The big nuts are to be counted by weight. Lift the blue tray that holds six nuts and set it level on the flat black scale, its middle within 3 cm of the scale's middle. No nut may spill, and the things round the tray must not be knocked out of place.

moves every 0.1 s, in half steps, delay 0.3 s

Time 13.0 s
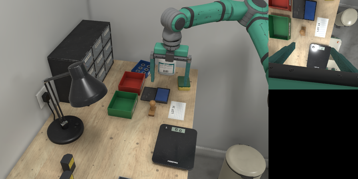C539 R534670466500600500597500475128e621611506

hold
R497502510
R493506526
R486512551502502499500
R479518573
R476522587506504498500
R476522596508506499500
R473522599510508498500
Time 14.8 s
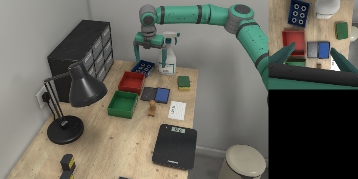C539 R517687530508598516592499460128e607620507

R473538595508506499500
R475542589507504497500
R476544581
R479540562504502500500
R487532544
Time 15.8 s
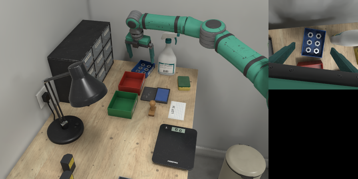C539 R507704566513597523588499453128e583633502

R503532503
R509550507
R510562509
R509562512
R506552510
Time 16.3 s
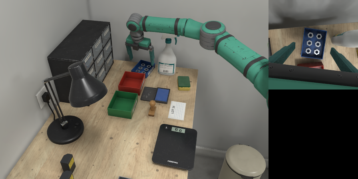C539 R508711566512597523588500453128e583636502

R506540510
R505530507
R501516504
hold
hold
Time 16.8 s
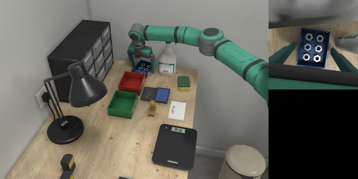C539 R510724569512597523588500453128e583643502

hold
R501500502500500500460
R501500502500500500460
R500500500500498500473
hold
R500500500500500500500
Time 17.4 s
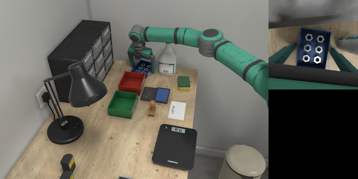C539 R510724569512597523588500453100e583644502

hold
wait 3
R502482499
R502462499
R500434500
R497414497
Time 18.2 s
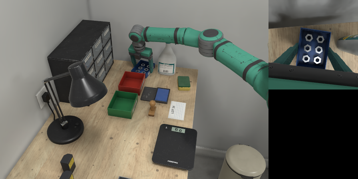C539 R510724569512597523589500454099e583643502

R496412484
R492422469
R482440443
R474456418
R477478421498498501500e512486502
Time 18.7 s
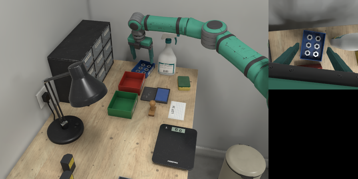C539 R509703566512596524589500454091e585631503

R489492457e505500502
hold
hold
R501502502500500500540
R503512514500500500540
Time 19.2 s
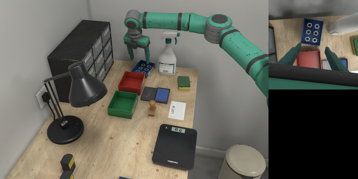C539 R505697552512597523589500454086e588627503

R509528527500500500524
R512546540
R514556551
R513564555
R514566551
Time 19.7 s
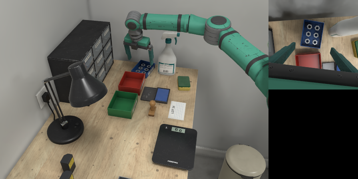C539 R506701556512597523589500454128e587629503

R512562536
R509556522
R505546513502502499500
R504534509
R502518506500500500500
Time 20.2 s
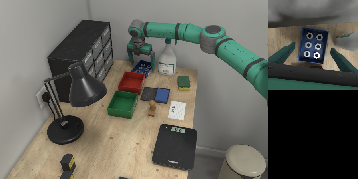C539 R509720568512597523589500454128e584641503

hold
hold
hold
R500500500500500500460
R500500500500500500460
R499500498500500500467
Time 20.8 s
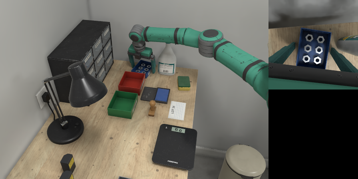C539 R510724569512597523589500454128e583644502

hold
hold
hold
R500482500
R500462500
